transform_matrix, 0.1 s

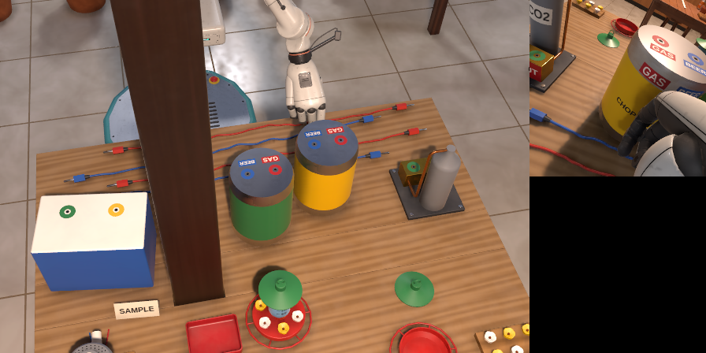R 626 388 123, -10 17 -98, 99 -9 -12, 18, tips 24 39 155, 24 94 157, 9 62 105, -14 57 94, -31 55 85. Base. Camera 1889 -34 1563, -59 13 -79, 19 98 1
matrix: 0.106 0.989 -0.099 0.626 0.981 -0.088 0.173 0.388 0.162 -0.115 -0.980 0.123; gripper: 0.018; thumb: 0.024 0.039 0.155; index: 0.024 0.094 0.157; middle: 0.009 0.062 0.105; ring: -0.014 0.057 0.094; little: -0.031 0.055 0.085
base: 0.000 0.000 0.000

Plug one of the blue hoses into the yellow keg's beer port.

matrix: 0.114 0.992 -0.050 0.640 0.970 -0.100 0.221 0.445 0.215 -0.073 -0.974 0.096; index: 0.024 0.094 0.156; middle: 0.009 0.062 0.106; ring: -0.015 0.057 0.094; little: -0.030 0.055 0.085
